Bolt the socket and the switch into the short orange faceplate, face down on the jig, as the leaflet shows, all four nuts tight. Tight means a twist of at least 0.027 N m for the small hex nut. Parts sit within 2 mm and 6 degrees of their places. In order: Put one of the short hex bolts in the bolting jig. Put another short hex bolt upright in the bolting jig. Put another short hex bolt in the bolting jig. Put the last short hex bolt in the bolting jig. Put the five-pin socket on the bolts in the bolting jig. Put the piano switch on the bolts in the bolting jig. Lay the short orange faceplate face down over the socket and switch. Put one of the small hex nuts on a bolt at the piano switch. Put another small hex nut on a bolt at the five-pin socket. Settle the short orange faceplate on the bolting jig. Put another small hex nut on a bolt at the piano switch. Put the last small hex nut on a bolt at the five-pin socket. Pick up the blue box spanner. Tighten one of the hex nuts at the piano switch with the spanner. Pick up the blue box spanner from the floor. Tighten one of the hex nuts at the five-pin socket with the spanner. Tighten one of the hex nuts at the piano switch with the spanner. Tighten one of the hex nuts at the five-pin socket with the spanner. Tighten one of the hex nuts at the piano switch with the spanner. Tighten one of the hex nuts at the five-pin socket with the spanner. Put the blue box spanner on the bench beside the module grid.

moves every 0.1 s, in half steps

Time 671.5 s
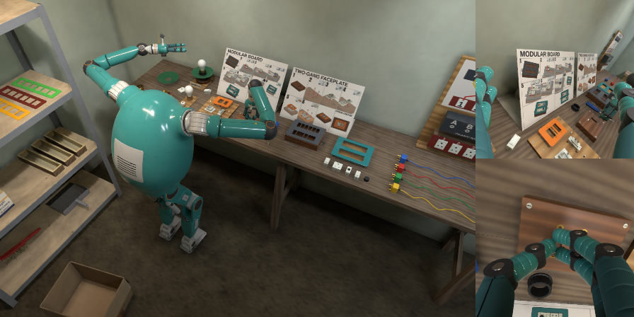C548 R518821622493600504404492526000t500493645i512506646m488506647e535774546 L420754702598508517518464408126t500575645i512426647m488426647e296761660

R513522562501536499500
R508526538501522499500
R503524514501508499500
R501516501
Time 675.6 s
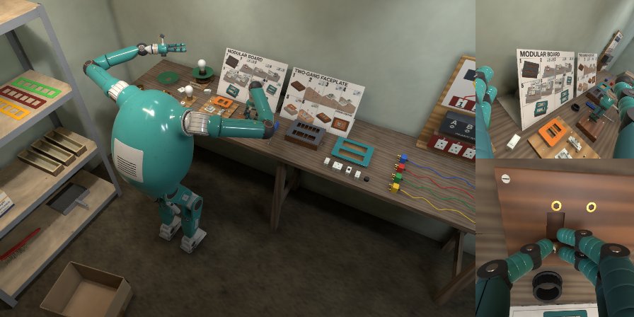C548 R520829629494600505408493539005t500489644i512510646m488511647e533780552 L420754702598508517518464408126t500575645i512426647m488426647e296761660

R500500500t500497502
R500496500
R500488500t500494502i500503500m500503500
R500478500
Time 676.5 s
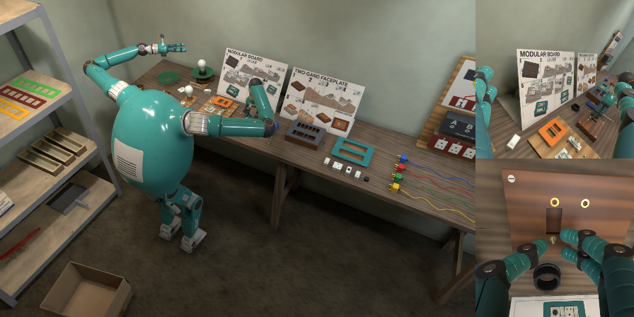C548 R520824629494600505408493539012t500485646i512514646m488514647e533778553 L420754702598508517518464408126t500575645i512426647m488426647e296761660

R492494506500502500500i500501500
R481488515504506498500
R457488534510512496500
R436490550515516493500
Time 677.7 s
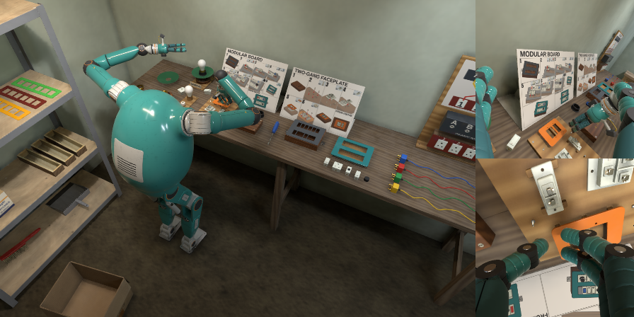C548 R481821660507596526427487567013t500485646i512515646m488514647e515786588 L420754702598508517518464408126t500575645i512426647m488426647e296761660

R414504570485520513500
R417506567483520512500
R422510564485520510500
R432518557486518509500
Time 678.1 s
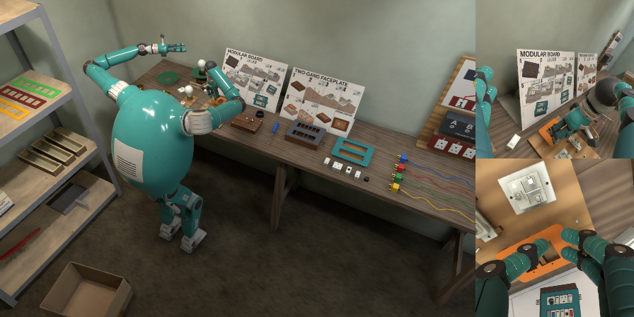C548 R462822674501599513439490579013t500485646i512515646m488514647e496783607 L420754702598508517518464408126t500575645i512426647m488426647e296761660

R457524536492510506500
R482524516497504503500
R497516503
hold
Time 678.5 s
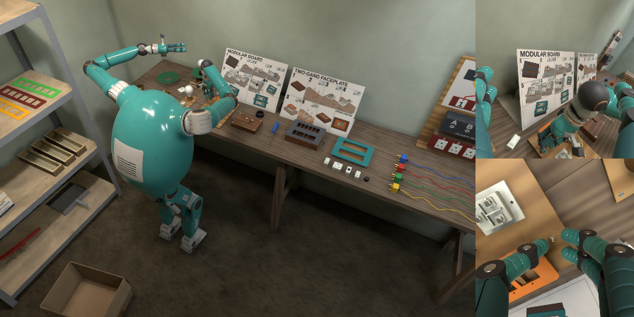C548 R454827681498600507445493583013t500485646i512515646m488514647e488783611 L420754702598508517518464408126t500575645i512426647m488426647e296761660

hold
hold
R499510501t500503500i500496500m500497500
R496520502t500503499i500499500m500497499
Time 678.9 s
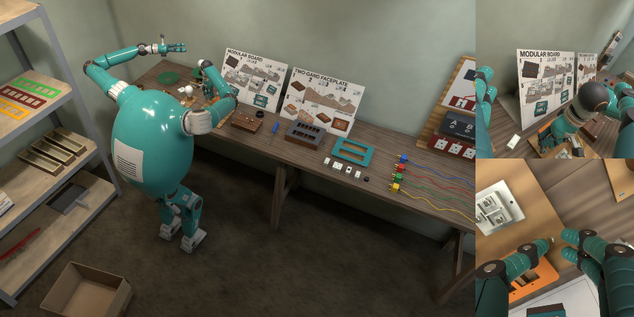C548 R454827681498600507445493583013t500485646i512515646m488514647e488783611 L420754702598508517518464408126t500575645i512426647m488426647e296761660

R496524502t500503500i500497500m500497500
R499522501t500503499m500498499
R500520500
R500518500t500499500m500499500
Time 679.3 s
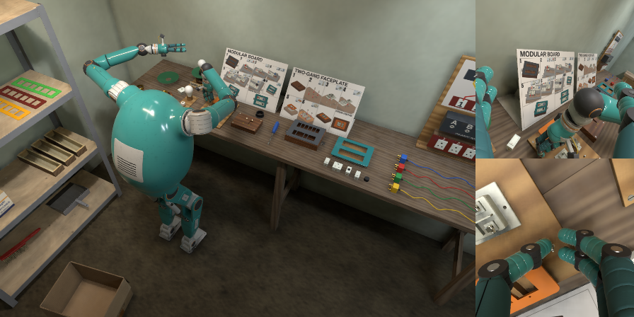C548 R453833681498600507445493583005t500489645i512512646m488511646e487786610 L420754702598508517518464408126t500575645i512426647m488426647e296761660

Rt500499500
R499506501t500498501
hold
Rm500501500
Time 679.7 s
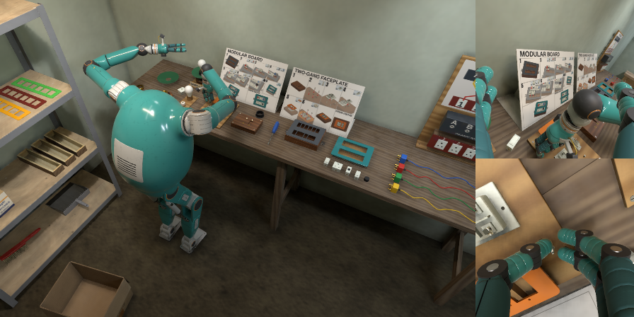C548 R453833681498600507445493583005t500489645i512511646m488510647e487786610 L420754702598508517518464408126t500575645i512426647m488426647e296761660

R500506500t500498502
R500502500
R501500501
hold
Rt500497501
hold
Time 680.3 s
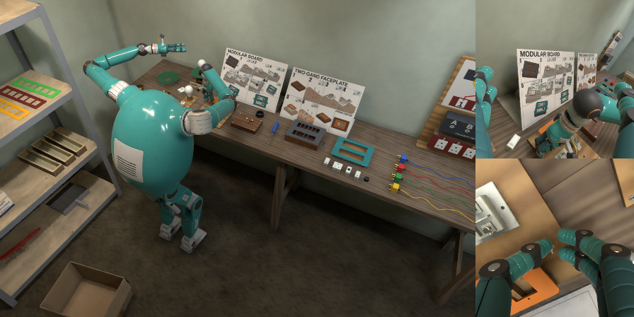C548 R453833681498600507445493583006t500488646i512511646m488511647e487786611 L420754702598508517518464408126t500575645i512426647m488426647e296761660

hold
R501502499
R503502497
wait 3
R501504499t500497501
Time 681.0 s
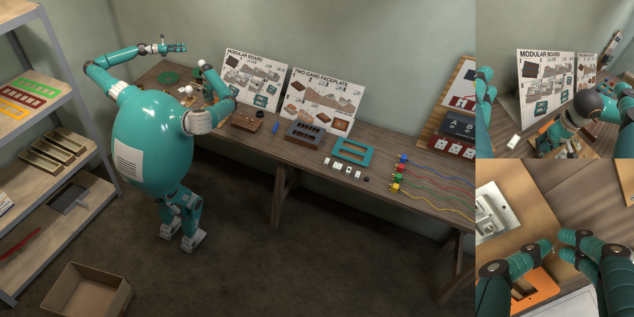C548 R454833681498600507445493583006t500488646i512511646m488511647e487786610 L420754702598508517518464408126t500575645i512426647m488426647e296761660

R504504498
hold
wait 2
Rt500496501
R501502499501500499500
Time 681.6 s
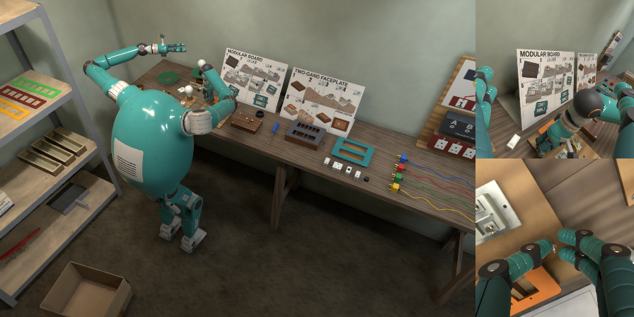C548 R454833681498600508445493583006t500488645i512511646m488511647e488786610 L420754702598508517518464408126t500575645i512426647m488426647e296761660

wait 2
R500504500
hold
R499504501501500501500
hold
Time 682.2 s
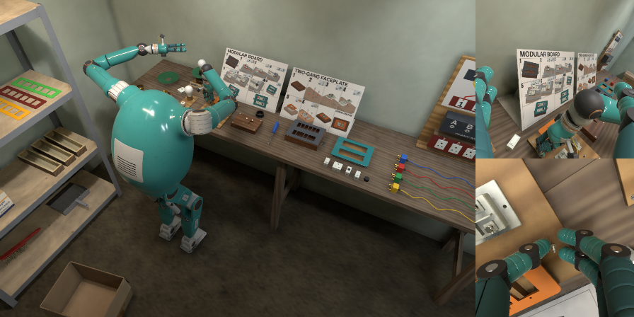C548 R454833681498600508445492583007t500487645i512511646m488511647e488786610 L420754702598508517518464408126t500575645i512426647m488426647e296761660

R500504500
hold
Rt500498501
Rt500499501
R500504500499500499500
hold
R500504500
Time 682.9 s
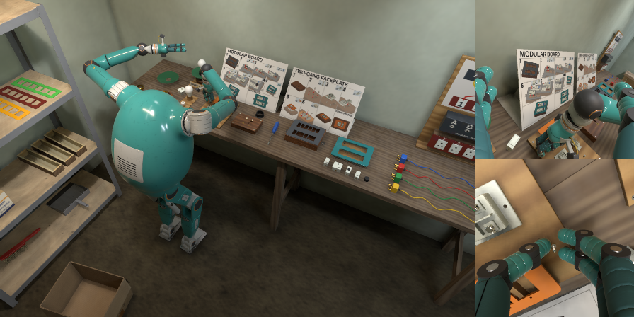C548 R454833681499600508445493583007t500488646i512511646m488511647e488786610 L420754702598508517518464408126t500575645i512426647m488426647e296761660

Rt500499501
hold
Rt500503501i500496500m500496500
Rt500505500i500495500m500495500
Rt500506500m500495500
Rt500505499i500495500m500495500
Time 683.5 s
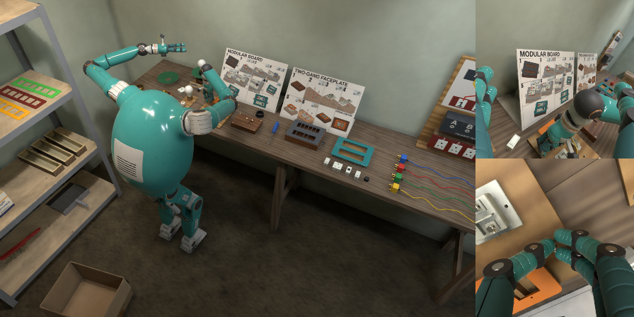C548 R454833681499600508445493583000t500492646i512507647m488507647e488786610 L420754702598508517518464408126t500575645i512426647m488426647e296761660

Rt500503499i500498499m500498499
hold
Rt500503499i500499499m500497499
Ri500499500
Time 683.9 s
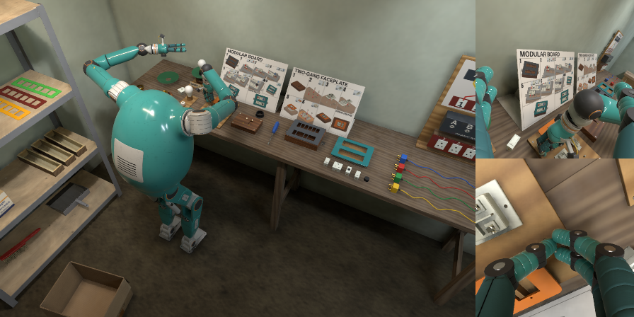C548 R454833681499600508445493583000t500494645i512505646m488507647e488786610 L420754702598508517518464408126t500575645i512426647m488426647e296761660

hold
R499498501
R499494501
R500482500
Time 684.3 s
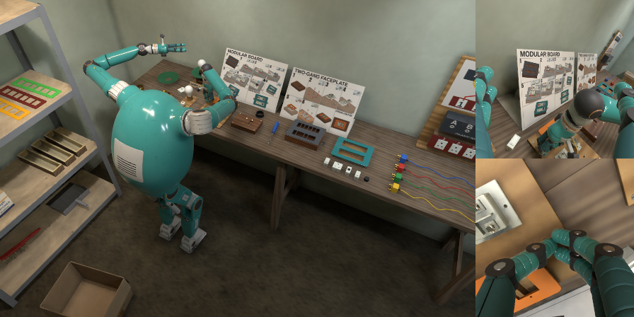C548 R454833681499600508445493583000t500494645i512505646m488506647e488786610 L420754702598508517518464408126t500575645i512426647m488426647e296761660

R499470499
R500464500
R500466500
R500480500
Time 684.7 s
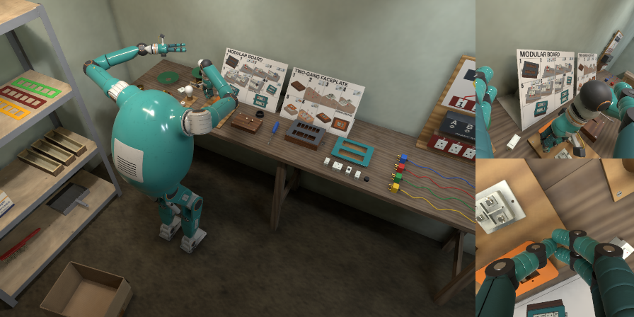C548 R454825681499600508445492583000t500494645i512505646m488506647e488783611 L420753702598508517518465408126t500575645i512426647m488426647e296761660

hold
hold
hold
R504490496e508490497
R511482488
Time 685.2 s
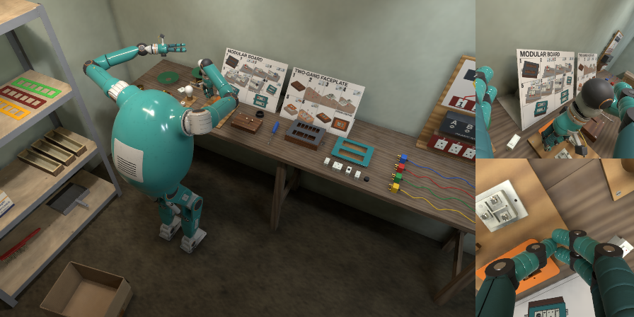C548 R455823680499600508445492583000t500494645i512505646m488506647e489782611 L420753702598508517518464408126t500575645i512426647m488426647e296761660

R530482468
R548492444e570500459
R562494429e591486445
R566498425499500501500e588484437
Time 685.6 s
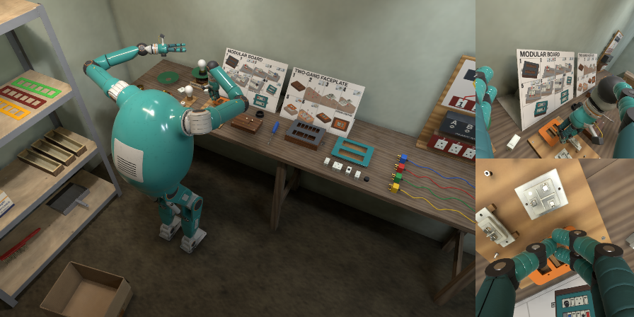C548 R466821668499600509445492583000t500494645i512505646m488506647e503780603 L420754702598508517518464408126t500575645i512426647m488426647e296762660

R567502423e577498430
R567502423
R567502423
R569500425
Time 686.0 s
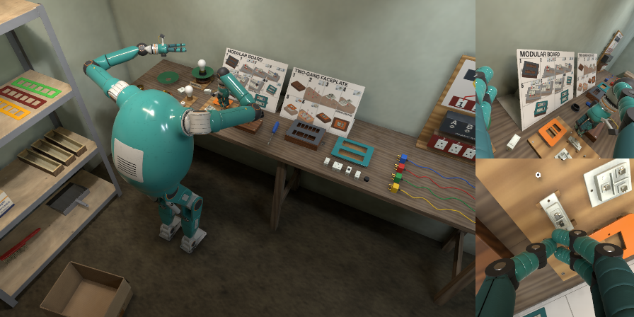C548 R480821651498600509445492583000t500494645i512505646m488506647e518781587 L420754702598508517518464408126t500575645i512426647m488426647e296762660

R569500425
R567500423497498500500
R567500423
R569502425
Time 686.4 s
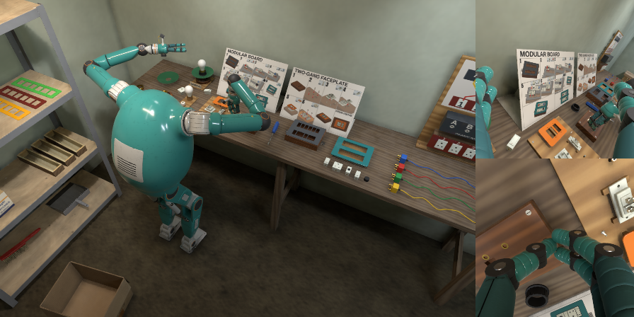C548 R496821634498600508444492583000t500494645i512505646m488506647e529780568 L420754702598508517518464408126t500575645i512426647m488426647e296762660

R563508431
R555516439
R534522461
R512524484
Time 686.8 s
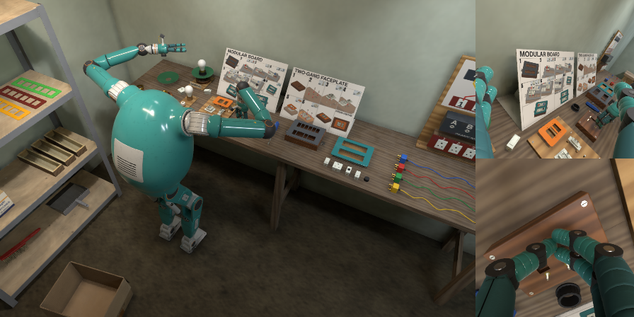C548 R505825624498600508444492583000t500494645i512505646m488506647e534778551 L420754702598508517518464408126t500575645i512426647m488426647e296762660

R503516497
hold
hold
hold
R501506501
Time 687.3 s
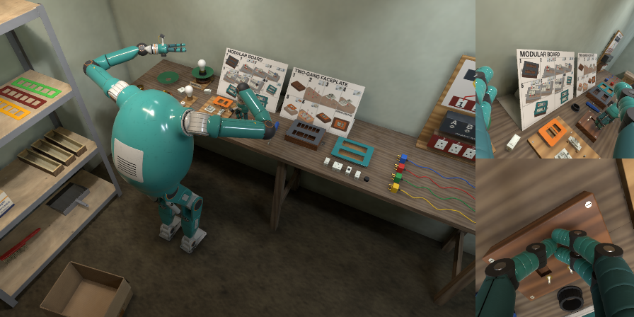C548 R505826623498600508444493583000t500494645i512505646m488506647e534778550 L420754702598508517518464408126t500575645i512426647m488426647e296761660

R501512501
R501510501
hold
hold
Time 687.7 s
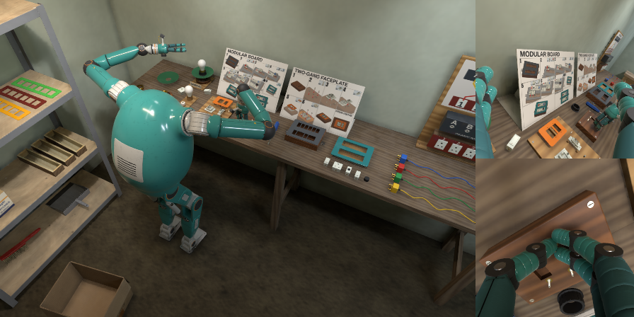C548 R506828624498600507444493583000t500494645i512505646m488506647e533779550 L420754702598508517518464408126t500575645i512426647m488426647e296761660

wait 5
R501500499
hold
hold
hold
hold
R500502500
R500504500
